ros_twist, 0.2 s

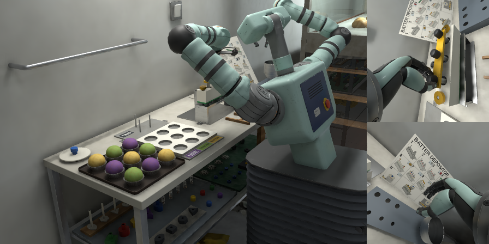R 422 -420 271, 0 1 -100, 100 -9 0, 35, tips 13 15 104, 20 63 105, 6 63 105. L 475 -30 195, 11 15 -98, -74 68 2, 15, tips 12 -25 104, 20 -53 105, 5 -52 105. Base. Camera -374 1251 592, 57 -74 -37, -80 -60 -4

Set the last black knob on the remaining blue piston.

right_twist: {linear: {x: 0.000, y: 0.000, z: 0.000}, angular: {x: 0.00, y: 0.00, z: 0.00}}
right_gripper: {position: 0.036}
right_thumb: {thumb_x: 0.064, thumb_y: 0.028, thumb_z: 0.000}
right_index: {index_x: 0.005, index_y: 0.046, index_z: 0.000}
right_middle: {middle_x: 0.000, middle_y: 0.020, middle_z: 0.005}
left_twist: {linear: {x: 0.000, y: 0.000, z: 0.000}, angular: {x: 0.00, y: 0.00, z: 0.00}}
left_gripper: {position: 0.000}
left_thumb: {thumb_x: 0.000, thumb_y: 0.000, thumb_z: 0.000}
left_index: {index_x: 0.000, index_y: 0.000, index_z: 0.000}
left_middle: {middle_x: 0.000, middle_y: 0.000, middle_z: 0.000}
cmd_vel: {linear: {x: 0.000, y: 0.000}, angular: {z: 0.00}}
